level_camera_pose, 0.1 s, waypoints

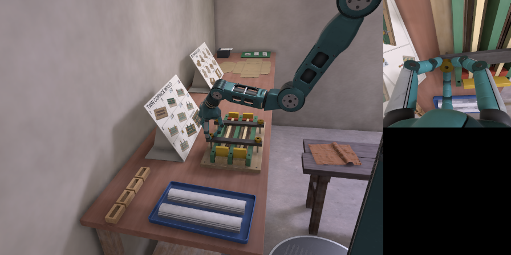R 39 612 1057, 0 100 0, 61 0 -79, 22, tips 0 -20 151, 16 9 150, -17 10 151. Base. Camera 701, -4 47 88, 100 8 0
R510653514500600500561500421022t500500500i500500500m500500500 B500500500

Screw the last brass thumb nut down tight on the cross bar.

R510653514500600500484500401007t500526484i469482477m532481475
